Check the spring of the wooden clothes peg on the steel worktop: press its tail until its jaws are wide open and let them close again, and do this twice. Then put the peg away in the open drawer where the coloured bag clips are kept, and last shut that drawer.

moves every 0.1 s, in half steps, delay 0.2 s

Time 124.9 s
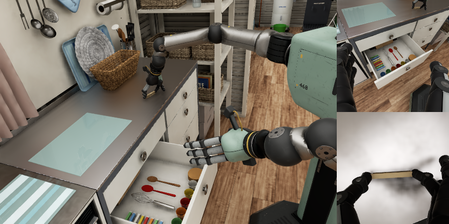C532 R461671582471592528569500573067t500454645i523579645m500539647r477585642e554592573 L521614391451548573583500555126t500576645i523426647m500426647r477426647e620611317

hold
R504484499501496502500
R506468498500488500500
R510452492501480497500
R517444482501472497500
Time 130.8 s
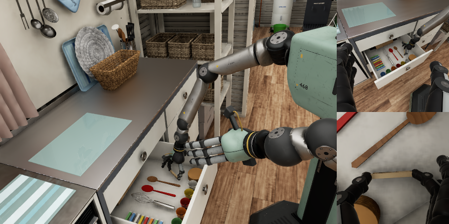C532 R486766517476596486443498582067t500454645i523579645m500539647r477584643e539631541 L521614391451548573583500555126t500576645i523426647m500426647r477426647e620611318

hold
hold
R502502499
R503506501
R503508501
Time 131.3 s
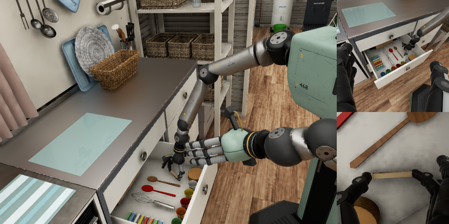C532 R486767517476596487443497582067t500454645i523579645m500539647r477584643e539631541 L521614391451548573583500555126t500576645i523426647m500426647r477426647e620611318

R501508502
R502498499
hold
hold
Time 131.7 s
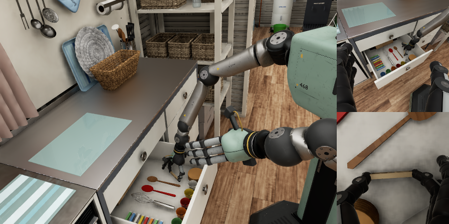C532 R486768517476596486443498582067t500454645i523579645m500539647r477584643e539632540 L521614391451548573583500555126t500576645i523426647m500426647r477426647e620611318

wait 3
Rt500509500i500499501m500488499r500503498
Rt500504500i500499500m500494500r500502499
R502496499t500499500i500500499m500500501r500501500
Ri500500499m500500499
Rt500499500i500501500m500500499
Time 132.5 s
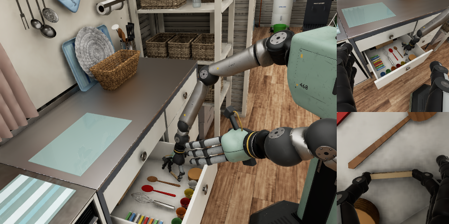C532 R486768517476596487443497582068t500454645i523577645m500540647r477584643e539632540 L521614391451548573583500555126t500576645i523426647m500426647r477426647e620611318

Rt500499500m500500499
Rt500498500i500505498m500503500r500503498
Rt500493500i500508496m500508500r500506496
Rt500491500i500515491m500511500r500511493
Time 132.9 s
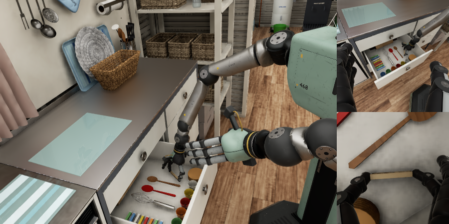C532 R486768517476596487443497582071t500452645i523579644m500541646r477584643e539632540 L521614391451548573583500555126t500576645i523426647m500426647r477426647e620611318

Rt500494500i500516490m500508500r500511493
Rt500498500i500514490r500510493
Rt500501500i500510493r500507494
Ri500506495
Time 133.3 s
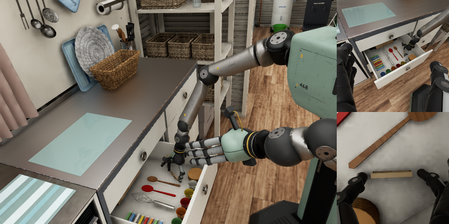C532 R486768517476596487443497582087t500446645i523596635m500550647r477596635e539632540 L521614391451548573583500555126t500576645i523426647m500426647r477426647e620611318

Rt500501500i500504497r500505495
R501496502
Ri500503497
R502496499i500502498
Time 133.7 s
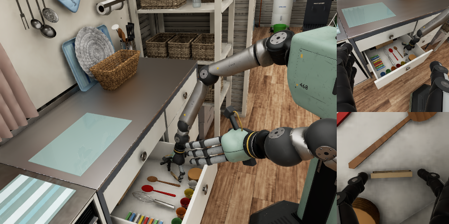C532 R486768517476596487443497582086t500447645i523601631m500551647r477601630e539632541 L521614391451548573583500555126t500576645i523426647m500426647r477426647e620611318

R502486499
R502472499i500502498
R503450497
R508428491
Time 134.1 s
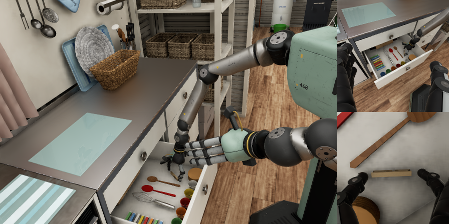C532 R486765517476596487443497582086t500447645i523601631m500551647r477602629e538629542 L521614391451548573583500555126t500576645i523426647m500426647r477426647e620611318

R518416477
R531414462500498500500
R541414452
R543414452
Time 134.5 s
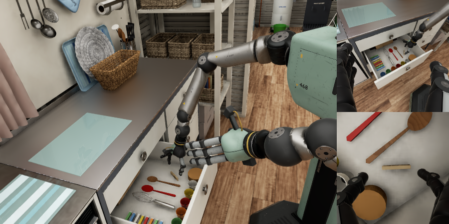C532 R490749513476596487443497582086t500447645i523601631m500551647r477602629e539616552 L521614391451548573583500555126t500576645i523426647m500426647r477426647e620611318

R542414456498500501500
R543412460496498501500
R543410464496498501500
R545410470497498503500
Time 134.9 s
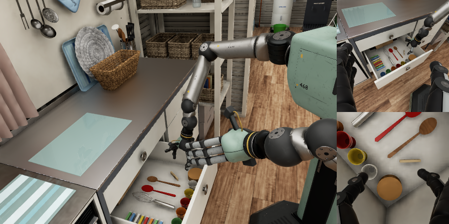C532 R499730503475596485443498582086t500447645i523601631m500551647r477602629e543607561 L521614391451548573583500555126t500576645i523426647m500426647r477426647e620611318

R552418466497498503500
R562432460497498503500
R575454453496498501500
R586476450496498501500e492498494
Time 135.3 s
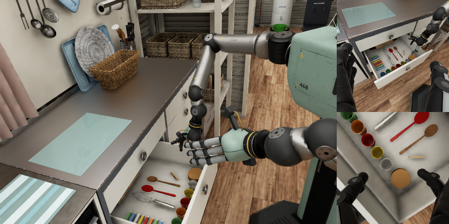C532 R510712495472594482441498581086t500447645i523601631m500551647r477602629e548601568 L521614391451548573583500555126t500576645i523426647m500426647r477426647e620611318

R591492446497496503500e481508481
R593498445495498504500e478516472
R594502447495498504500
R592500448497498503500
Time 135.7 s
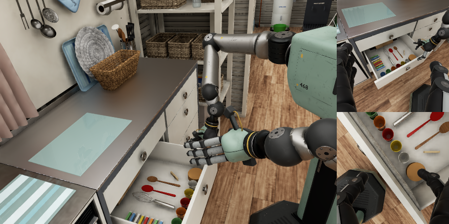C532 R529709483471593479440499580086t500447645i523601631m500551647r477602629e546603565 L521614391451548573583500555126t500576645i523426647m500426647r477426647e620611318

R596500446496498501500
R591500446496498501500
R583510451497498503500e460546425
R567524460497498503500e473548433
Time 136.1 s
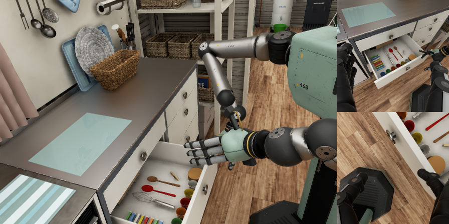C532 R548709471469592476439500579086t500447645i523601631m500551647r477602629e538610553 L521614391451548573583500555126t500576645i523426647m500426647r477426647e620611318

R543540477e492542465
R516556492e505532490
R496562501e506520500
R489562504e503516495
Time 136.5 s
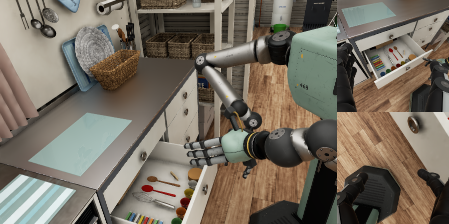C532 R557718466468592476439500579086t500447645i523601631m500551647r477602629e535619544 L521614391451548573583500555126t500576645i523426647m500426647r477426647e620611318

R491552503
R492540503
R496522501
hold
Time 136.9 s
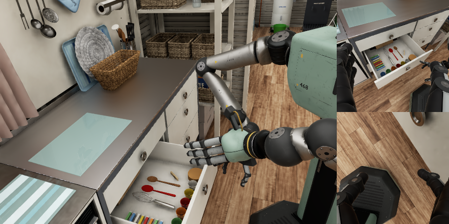C532 R555729466468591475438500579086t500447645i523601631m500551647r477602629e535623542 L521614391451548573583500555126t500576645i523426647m500426647r477426647e620611318

hold
R497500503
R489500506
R480500511
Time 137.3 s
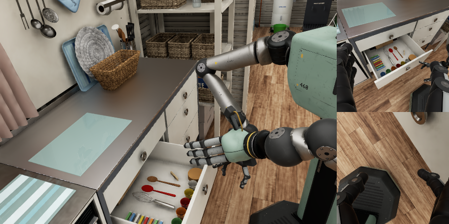C532 R555731466468591475438500579086t500447645i523601631m500551647r477602629e535623542 L521614391451548573583500555126t500576645i523426647m500426647r477426647e620611318

R475498513
R467500515501500502500
R455500517501500504500i500502498
R442502522503500503500
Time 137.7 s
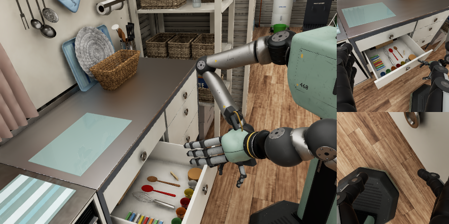C532 R550731469468591475439500579086t500447645i523599632m500551647r477602629e536621545 L521614391451548573583500555126t500576645i523426647m500426647r477426647e620611318

R431502526503498503500i500504496
R422504531503498503500i500505495
R420504531503498503500i500506494
R418504532505498503500
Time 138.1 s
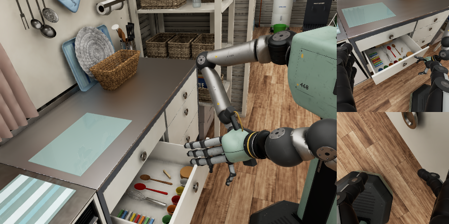C532 R537731474466591477439496579086t500447645i523598633m500551647r477602629e537616549 L521614391451548573583500555126t500576645i523426647m500426647r477426647e620611318

R418502532505498503500i500507493
R418502532503500503500i500507492
R420502531503500503500i500508492
R418502532503498503500i500508491
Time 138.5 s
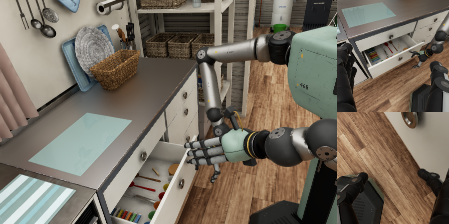C532 R520733481464591480439493579086t500447645i523598633m500551647r477602629e537612551 L521614391451548573583500555126t500576645i523426647m500426647r477426647e620611318

R418502532505498503500i500509491e491484492
R419502534506500504500i500509490
R420502531i500509490
R424500530503500503500i500509489
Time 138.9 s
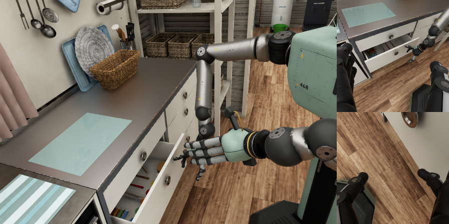C532 R504734488462591483439489579086t500447645i523599632m500551647r477602629e536609551 L521614391451548573583500555126t500576645i523426647m500426647r477426647e620611318

R427498529503500503500i500509489
R441498524i500509489
R454498520i500509488
R469498515i500509488
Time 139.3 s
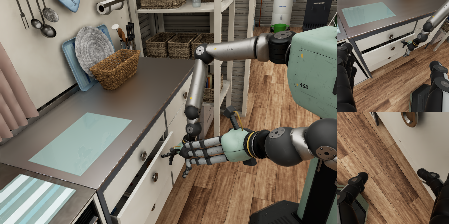C532 R489734493460591485439487578086t500447645i523601631m500551647r477602629e535609550 L521614391451548573583500555126t500576645i523426647m500426647r477426647e620611318

R480496509i500510487
Ri500508489
Ri500508489
R499498503i500508488
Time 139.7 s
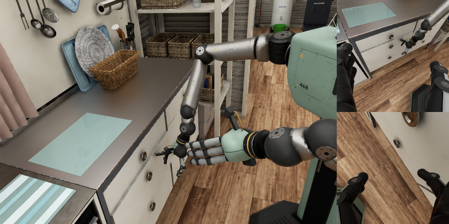C532 R485734495460591485439487578086t500447645i523605627m500551647r477602629e535609549 L521614391451548573583500555126t500576645i523426647m500426647r477426647e620611318

Ri500509488
Ri500509487
R497498503i500509487
R493498504i500508488
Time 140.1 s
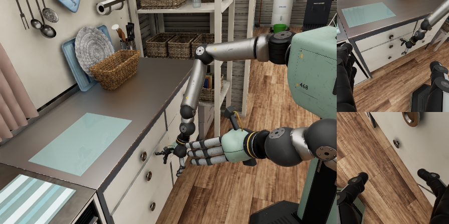C532 R485734495460590485439487578086t500447645i523607625m500551647r477602629e535609549 L521614391451548573583500555126t500576645i523426647m500426647r477426647e620611318

R489498506i500507488
R489498506i500507489
R489498506i500506490
R489496506i500506490
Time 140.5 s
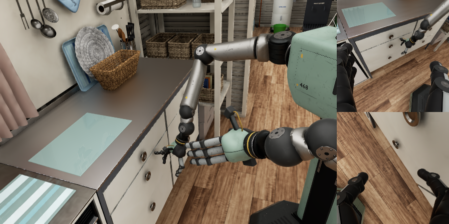C532 R483734496460590485439487578086t500447645i523609623m500551647r477602629e535609549 L521614391451548573583500555126t500576645i523426647m500426647r477426647e620611318

R487496506i500505491
R484498508i500506491
R502498499i500506490
Ri500507490
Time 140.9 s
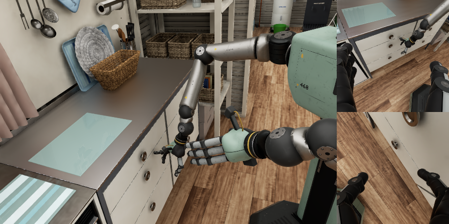C532 R482734496460590485440486579086t500447645i523607624m500551647r477602629e535609549 L521614391451548573583500555126t500576645i523426647m500426647r477426647e620611318

Ri500505492
Ri500496504
R501498502i500495505
Ri500494505
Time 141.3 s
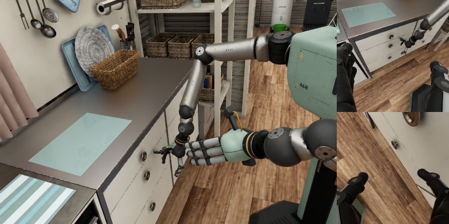C532 R483734496460590485440486579086t500447645i523610622m500551647r477602629e535609549 L521614391451548573583500555126t500576645i523426647m500426647r477426647e620611318

R506496500t500497500i500498502m500504500
R516492497t500494500i500499500m500507500
R532484493t500490500m500510500
R549476488t500488500i500502498m500511500
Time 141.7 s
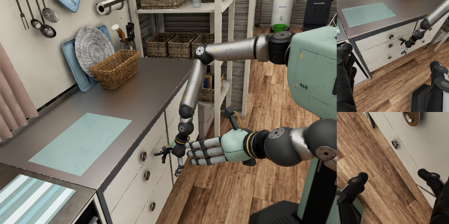C532 R484734496460590485439486578091t500445645i523601631m500554647r477602629e535608550 L521614391451548573583500555126t500576645i523426647m500426647r477426647e620611318

R563472485t500487500i500502498m500512500
R570468483t500488500m500512500
R570468483m500510500
R568470483t500494500
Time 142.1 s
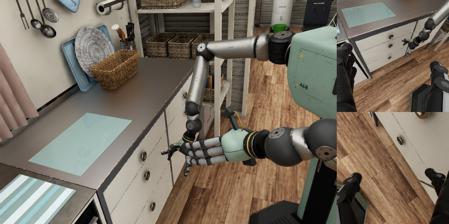C532 R496728493460590485439486578119t500431645i523598633m500568647r477602629e538606555 L521614391451548573583500555126t500576645i523426647m500426647r477426647e620611318

R555476488t500495500i500503498
R537484490t500497500
R520490495i500504496
R508496499i500503497
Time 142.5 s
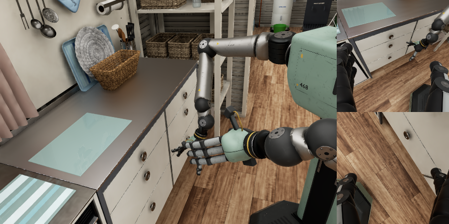C532 R508723490460590485439487578126t500424645i523599632m500574647r477602629e540605558 L521614391451548573583500555126t500576645i523426647m500426647r477426647e620611318

hold
hold
Ri500501499
hold
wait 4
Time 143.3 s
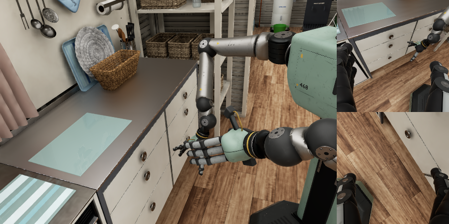C532 R508723490460591485439487578126t500424645i523602629m500574647r477602629e541605558 L521614391451548573583500555126t500576645i523426647m500426647r477426647e620611318

hold
hold
hold
hold
hold
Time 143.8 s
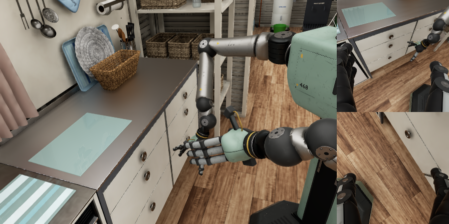C532 R508723490460590485439487578126t500424645i523602629m500574647r477602629e540605558 L521614391451548573583500555126t500576645i523426647m500426647r477426647e620611318

hold
hold
hold
hold
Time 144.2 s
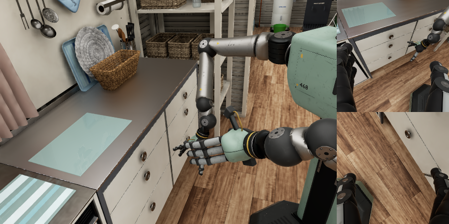C532 R508723490460590485439487578126t500424645i523602629m500574647r477602629e540605558 L521614391451548573583500555126t500576645i523426647m500426647r477426647e620611318

done
